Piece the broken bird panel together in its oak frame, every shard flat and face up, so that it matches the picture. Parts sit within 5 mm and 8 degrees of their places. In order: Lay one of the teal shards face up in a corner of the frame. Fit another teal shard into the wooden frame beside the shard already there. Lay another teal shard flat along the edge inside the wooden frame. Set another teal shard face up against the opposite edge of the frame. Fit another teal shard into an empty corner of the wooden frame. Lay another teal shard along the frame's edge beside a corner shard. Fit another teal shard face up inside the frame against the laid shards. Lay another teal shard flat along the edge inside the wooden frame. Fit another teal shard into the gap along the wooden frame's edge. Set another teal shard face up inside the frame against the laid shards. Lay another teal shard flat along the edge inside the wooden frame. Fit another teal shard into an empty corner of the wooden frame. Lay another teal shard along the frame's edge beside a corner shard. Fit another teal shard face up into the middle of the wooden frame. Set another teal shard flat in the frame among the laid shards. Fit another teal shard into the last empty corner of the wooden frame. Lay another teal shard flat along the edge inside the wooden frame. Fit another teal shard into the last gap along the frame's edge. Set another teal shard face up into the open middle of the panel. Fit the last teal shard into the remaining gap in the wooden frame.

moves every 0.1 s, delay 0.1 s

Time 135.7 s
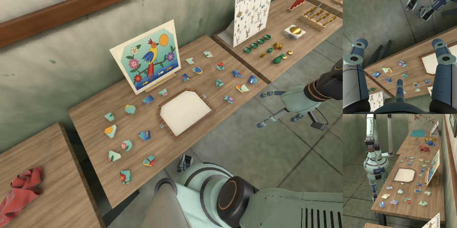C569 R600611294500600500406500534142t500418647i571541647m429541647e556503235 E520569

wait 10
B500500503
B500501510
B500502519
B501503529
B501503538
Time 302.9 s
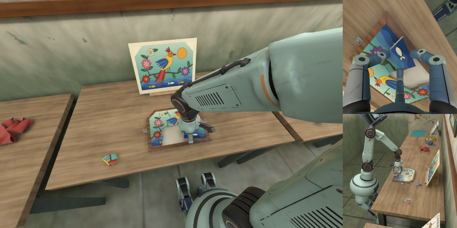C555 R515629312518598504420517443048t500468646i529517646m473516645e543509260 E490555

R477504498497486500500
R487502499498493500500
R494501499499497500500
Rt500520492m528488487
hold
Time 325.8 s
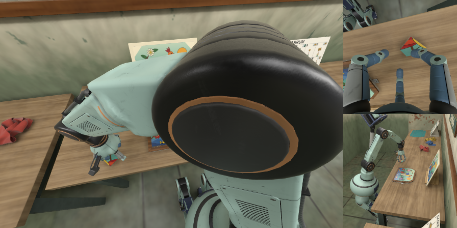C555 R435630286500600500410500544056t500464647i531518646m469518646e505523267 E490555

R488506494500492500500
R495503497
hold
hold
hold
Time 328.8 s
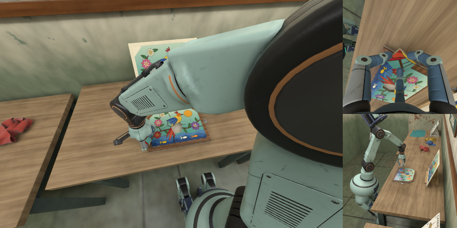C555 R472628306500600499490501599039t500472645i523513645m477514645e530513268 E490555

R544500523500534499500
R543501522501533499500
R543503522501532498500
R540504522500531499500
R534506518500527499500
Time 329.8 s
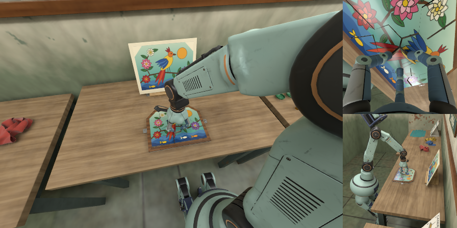C555 R504631323501600499569500572039t500472645i523513645m477514645e539512268 E490555

hold
Ri474488486
hold
R499501500
R499502500
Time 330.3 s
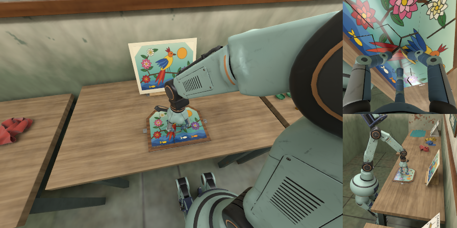C555 R504632323501600499569500572039t500473645i523514645m476514645e539512268 E490555

R500502500
R500502500
Rt500510496i486493494m514491493
Rt500499500i499500500m501500500
R500500500t500498500i502501500m499501500
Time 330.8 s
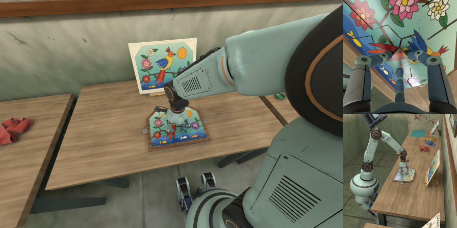C555 R504632323501600499569500572042t500471646i524515645m475514646e538512269 E490555

Rt500498500i502501500m498501500
Rm499501500
hold
Rt500499500i501501500m499501500
Rt500498501i502501501m498501501
Ri503501501
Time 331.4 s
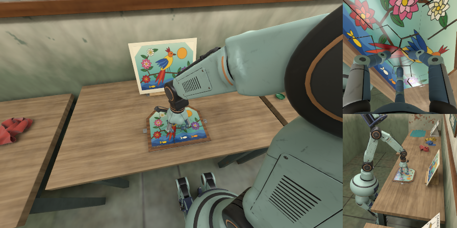C555 R504632323501600499569500572048t500467647i527516646m472516647e538512269 E490555

hold
Rt500499500
R500498500m499500500
R500493500
R504488500t500489500i510506500m490506500
R510484501t500480500i518511500m482510500
R521480504
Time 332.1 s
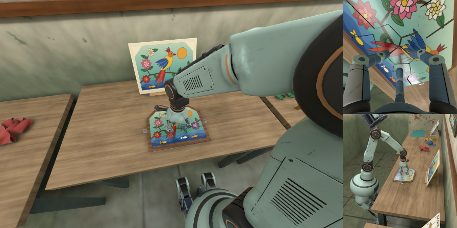C555 R505629323501600499569500573061t500461647i533519646m467519647e541511266 E490555

R534475507
R545472509i504502500
R552474510500500500500
R557477511
R559478511
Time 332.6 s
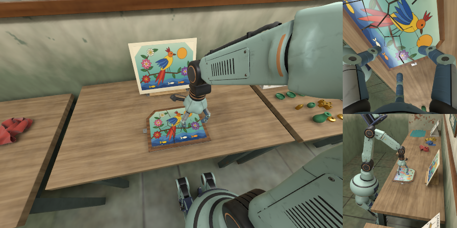C555 R527615327500600500569500572090t500447646i546527647m454526647e547507255 E490555

R559481511
R558484511
R552491511500500500500
R541499509
R530503506
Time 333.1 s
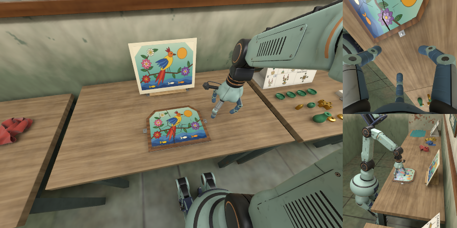C555 R557607333499600500569501572090t500447646i546527647m454526647e547508256 E490555

R519505503
R510504502
R504502501501500499500
hold
hold
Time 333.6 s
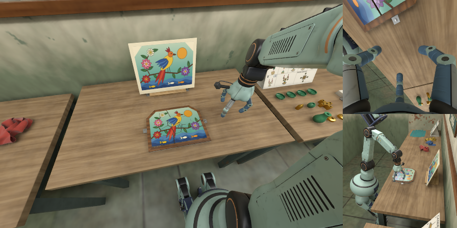C555 R564609334500600500569500573090t500447646i546527647m454526647e548508258 E490555

hold
hold
hold
hold
hold
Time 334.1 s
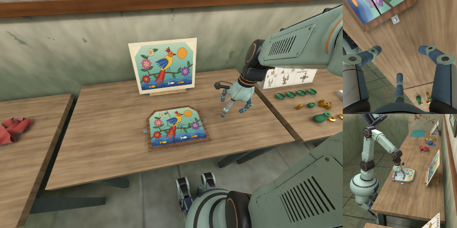C555 R564609334500600500569500573090t500447646i546527647m454526647e548508258 E490555

hold
hold
hold
hold
hold
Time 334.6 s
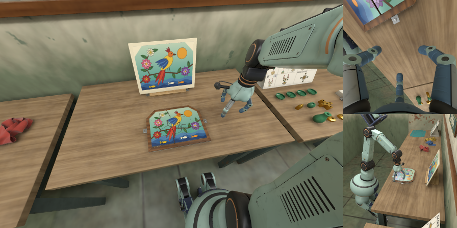C555 R564609334500600500569500573090t500447646i546527647m454526647e548508258 E490555

done
